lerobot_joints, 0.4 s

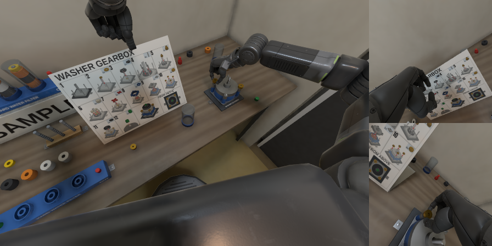R joints 80 60 -89 98 72 -47 19, 531 -264 99, 0 0 -100, 91 42 0, 9, tips 15 29 124, 16 64 126, 7 44 66, -10 41 59, -21 40 54. L joints 123 21 -96 103 83 -98 103, 458 57 343, 0 -1 -100, -91 -42 0, 6, tips 17 -32 106, 18 -62 108, 6 -44 75, -10 -40 66, -22 -39 59. Torso joints 312. Base. Head -12 59. Camera 72 -16 566, 48 -11 -87, -21 -98 0
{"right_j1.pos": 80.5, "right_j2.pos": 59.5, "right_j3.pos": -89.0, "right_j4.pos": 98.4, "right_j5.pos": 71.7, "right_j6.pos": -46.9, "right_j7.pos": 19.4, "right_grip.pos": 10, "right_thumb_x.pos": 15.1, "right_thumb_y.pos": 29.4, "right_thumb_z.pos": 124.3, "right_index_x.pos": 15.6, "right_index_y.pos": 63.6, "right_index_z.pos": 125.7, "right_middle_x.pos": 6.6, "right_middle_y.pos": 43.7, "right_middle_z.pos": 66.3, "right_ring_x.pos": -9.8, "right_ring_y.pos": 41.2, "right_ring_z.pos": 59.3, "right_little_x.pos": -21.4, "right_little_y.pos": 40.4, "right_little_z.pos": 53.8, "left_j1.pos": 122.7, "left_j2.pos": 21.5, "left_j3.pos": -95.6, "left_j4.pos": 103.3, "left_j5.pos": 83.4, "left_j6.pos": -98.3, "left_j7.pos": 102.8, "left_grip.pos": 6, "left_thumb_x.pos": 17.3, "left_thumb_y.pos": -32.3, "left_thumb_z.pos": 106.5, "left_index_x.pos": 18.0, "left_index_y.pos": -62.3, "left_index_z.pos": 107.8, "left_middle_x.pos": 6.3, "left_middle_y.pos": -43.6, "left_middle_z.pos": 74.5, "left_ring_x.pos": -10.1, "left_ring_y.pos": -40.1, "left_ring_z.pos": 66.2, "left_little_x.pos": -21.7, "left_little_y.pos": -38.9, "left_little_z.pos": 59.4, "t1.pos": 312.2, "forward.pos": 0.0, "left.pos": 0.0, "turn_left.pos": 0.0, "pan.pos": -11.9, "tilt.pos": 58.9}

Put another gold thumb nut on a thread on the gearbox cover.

{"right_j1.pos": 80.2, "right_j2.pos": 59.4, "right_j3.pos": -89.1, "right_j4.pos": 98.2, "right_j5.pos": 71.4, "right_j6.pos": -46.6, "right_j7.pos": 19.5, "right_grip.pos": 0, "right_thumb_x.pos": 16.1, "right_thumb_y.pos": 40.4, "right_thumb_z.pos": 121.3, "right_index_x.pos": 16.6, "right_index_y.pos": 53.6, "right_index_z.pos": 122.7, "right_middle_x.pos": 6.6, "right_middle_y.pos": 44.7, "right_middle_z.pos": 64.3, "right_ring_x.pos": -9.8, "right_ring_y.pos": 42.2, "right_ring_z.pos": 57.3, "right_little_x.pos": -21.4, "right_little_y.pos": 41.4, "right_little_z.pos": 51.8, "left_j1.pos": 122.7, "left_j2.pos": 21.5, "left_j3.pos": -95.6, "left_j4.pos": 103.3, "left_j5.pos": 83.4, "left_j6.pos": -98.3, "left_j7.pos": 102.8, "left_grip.pos": 6, "left_thumb_x.pos": 17.3, "left_thumb_y.pos": -32.1, "left_thumb_z.pos": 106.6, "left_index_x.pos": 18.0, "left_index_y.pos": -62.4, "left_index_z.pos": 107.8, "left_middle_x.pos": 6.3, "left_middle_y.pos": -43.3, "left_middle_z.pos": 74.1, "left_ring_x.pos": -10.1, "left_ring_y.pos": -40.2, "left_ring_z.pos": 66.4, "left_little_x.pos": -20.8, "left_little_y.pos": -38.8, "left_little_z.pos": 59.3, "t1.pos": 312.2, "forward.pos": -0.1, "left.pos": -0.1, "turn_left.pos": 0.0, "pan.pos": -11.9, "tilt.pos": 58.8}
